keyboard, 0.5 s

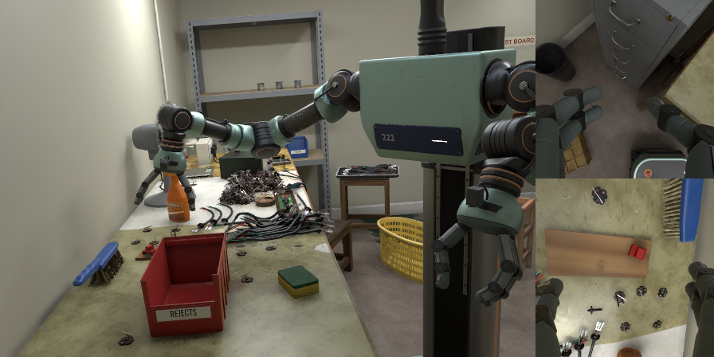R -312 347 1259, -22 97 -7, -97 -22 -1, 126, tips 0 -75 145, 12 74 147, -12 74 146. L 263 331 627, -45 83 -34, -64 -3 77, 47, tips 0 33 145, 12 -31 146, -12 -31 146. Base. Camera 502, -2 23 97, 100 7 0

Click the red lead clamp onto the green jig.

R> d1 r1 L> d1 w1 B 9 -4 2.3
